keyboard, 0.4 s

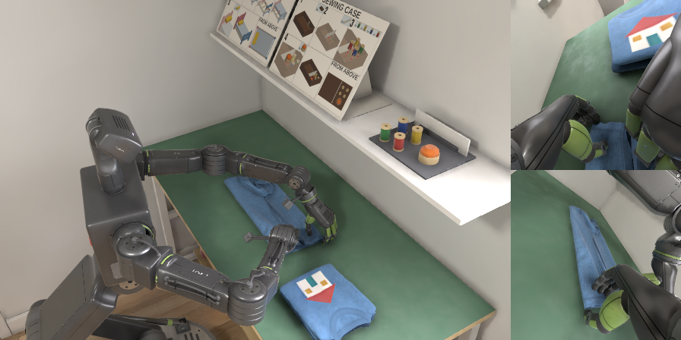R 20 1221 1226, 3 99 15, 13 -15 98, 39, tips 15 20 124, 21 74 125, 4 75 125, -12 75 122, -28 76 109. L 138 1222 1282, -12 99 7, -84 -14 52, 39, tips 15 -20 124, 21 -73 125, 4 -74 125, -12 -75 122, -27 -77 109. Base. Camera 1239, -3 59 81, 100 6 0

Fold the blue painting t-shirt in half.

R> k1 x6 thumb 0 5 0 index -1 -5 1 middle 0 -4 0 ring 0 -5 0 little 0 -6 0 L> f1 w1 l1 x6 thumb 0 -5 0 index 0 6 0 middle 0 5 0 ring 0 5 0 little 0 4 0
